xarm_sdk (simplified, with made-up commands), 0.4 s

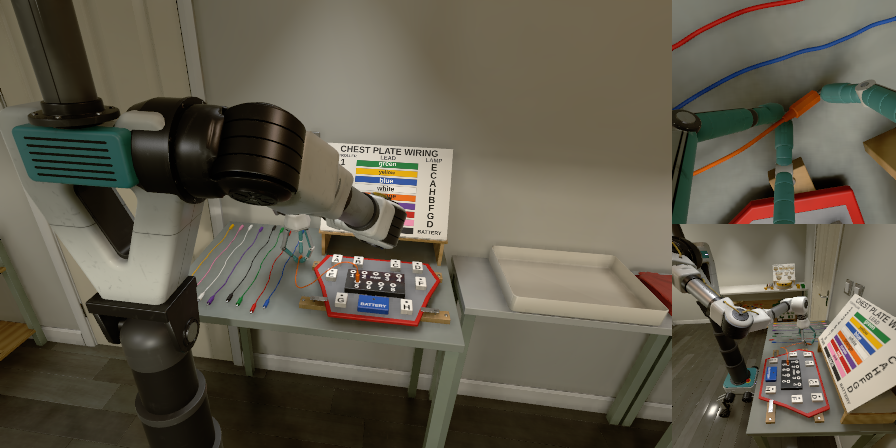R 612 -100 869, 17 2 -99, 61 -79 9, 23, tips 0 -7 200, 35 21 200, -6 4 199. Base. Camera -415 -365 1549, 88 12 -46, 15 -99 2
arm.set_servo_cartesian([612.3, -100.2, 868.6, 174.9, -8.4, 38.5])
arm.set_gripper_position(113)
arm.move_thumb(0.0, -6.6, 199.7)
arm.move_index(34.7, 20.9, 200.0)
arm.move_middle(-6.0, 3.6, 199.4)
base.move(0.0, 0.0, 0.0)

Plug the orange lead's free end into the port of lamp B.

arm.set_servo_cartesian([618.1, -99.2, 885.3, 164.6, -25.0, 41.4])
arm.set_gripper_position(114)
arm.move_thumb(0.0, -6.2, 199.6)
arm.move_index(36.7, 20.9, 200.0)
arm.move_middle(-5.6, 3.2, 199.2)
base.move(0.0, 0.1, 0.0)
